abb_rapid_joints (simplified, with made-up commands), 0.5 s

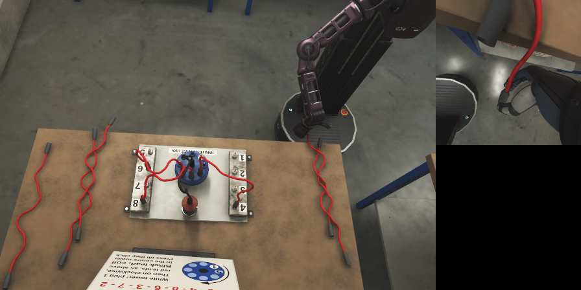R joints 30 50 -59 72 61 -70 52, 367 -320 768, -61 30 -74, 58 -47 -67, 34, tips 13 16 104, 20 63 105, 5 62 105, -8 34 55, -18 33 50. Torso joints 771. Base. Camera 1106 -825 2069, -44 7 -90, -1 100 8
MoveAbsJ [29.6,50.1,-58.6,71.8,60.8,-70.2,51.8], v10, fine, tool0;
g_MoveTo 34.0;
Set_thumb [12.6,16.0,104.0];
Set_index [19.6,62.8,105.3];
Set_middle [5.5,62.4,104.9];
Set_ring [-8.1,33.6,55.5];
Set_little [-18.0,32.5,49.9];
Set_torso [771.0];
Set_base [0.0,0.0,0.0];

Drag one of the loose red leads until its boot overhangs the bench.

MoveAbsJ [29.5,49.8,-58.6,71.6,60.6,-69.9,51.9], v10, fine, tool0;
g_MoveTo 27.7;
Set_thumb [12.6,20.0,104.0];
Set_index [17.6,56.8,105.3];
Set_middle [3.5,56.4,104.9];
Set_ring [-8.1,33.6,55.6];
Set_little [-17.9,32.6,49.7];
Set_base [0.0,0.1,0.0];
